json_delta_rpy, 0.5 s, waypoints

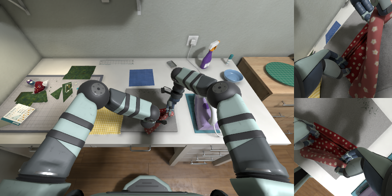R 494 -128 190, -79 16 -60, 61 3 -79, 18, tips 12 24 105, 18 55 105, 3 55 106, -10 55 102. L 483 1 144, -1 -1 -100, -98 -19 1, 10, tips 13 -27 104, 18 -49 105, 3 -50 105, -10 -51 102. Base. Head 0 52. Camera 130 -1 813, 61 0 -79, 0 -100 0

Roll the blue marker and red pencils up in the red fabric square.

{"right": {"position": {"x": -3.4, "y": 13.9, "z": -7.1}, "rotation": {"roll": 0.0, "pitch": -2.1, "yaw": 0.0}, "grip": 0.20, "thumb": {"thumb_x": 0.2, "thumb_y": 1.0, "thumb_z": -0.5}, "index": {"index_x": -0.1, "index_y": -0.9, "index_z": -0.4}, "middle": {"middle_x": -0.3, "middle_y": 0.0, "middle_z": -0.8}, "ring": {"ring_x": 0.0, "ring_y": -0.8, "ring_z": -0.2}}, "left": {"position": {"x": 13.9, "y": 12.2, "z": -1.0}, "rotation": {"roll": 0.1, "pitch": 0.2, "yaw": -5.8}, "grip": 0.00, "thumb": {"thumb_x": 1.0, "thumb_y": -13.7, "thumb_z": -4.6}, "index": {"index_x": 0.0, "index_y": 6.4, "index_z": -2.1}, "middle": {"middle_x": 0.9, "middle_y": 3.1, "middle_z": -1.0}, "ring": {"ring_x": 0.0, "ring_y": 5.0, "ring_z": 0.0}}}
